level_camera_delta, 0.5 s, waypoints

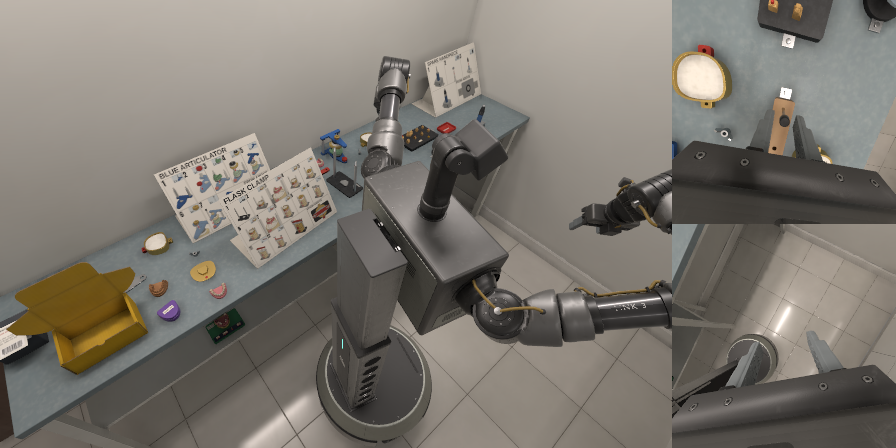R 711 748 628, 7 91 40, 98 0 -18, 62. L 250 996 1381, 17 98 14, 62 0 -79, 28. Base. Camera 1102, 0 76 65, 100 0 0

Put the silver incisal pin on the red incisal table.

R500500500 L500498500500500500472 B500500500
